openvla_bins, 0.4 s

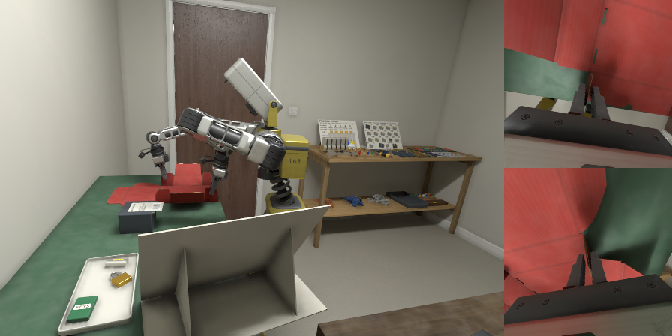R -452 45 1420, 18 93 32, -21 -28 94, 12. L -185 107 1258, -32 93 21, -21 -28 94, 12. Base. Camera 517, 6 -96 -28

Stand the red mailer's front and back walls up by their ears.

128 129 128 128 128 126 0 125 128 127 130 132 116 1 128 128 128
